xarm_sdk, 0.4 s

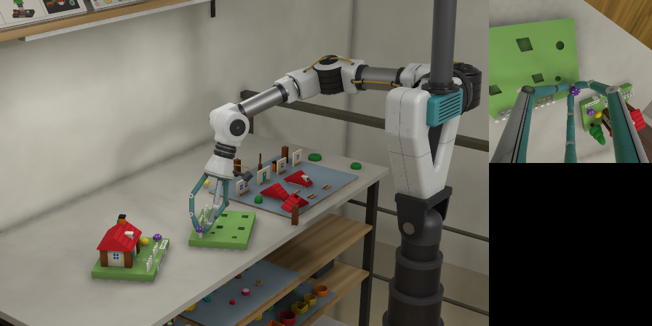R 512 278 47, 3 37 -93, 10 92 37, 18, tips 0 -11 199, 15 8 200, -15 9 201. Base. Camera -842 1636 1001, 62 -69 -37, -75 -66 0
arm.set_servo_cartesian([512.2, 278.4, 47.3, 158.2, -0.8, 174.0])
arm.set_gripper_position(87)
arm.move_thumb(0.0, -11.3, 199.4)
arm.move_index(14.8, 8.5, 200.3)
arm.move_middle(-15.3, 9.3, 200.5)
base.move(0.0, 0.0, 0.0)

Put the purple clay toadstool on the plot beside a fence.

arm.set_servo_cartesian([512.5, 278.0, 37.0, 158.2, -0.8, 174.0])
arm.set_gripper_position(15)
arm.move_thumb(0.0, -12.1, 199.5)
arm.move_index(6.7, 7.6, 198.2)
arm.move_middle(-7.2, 7.6, 198.4)
base.move(0.0, -0.2, 0.0)
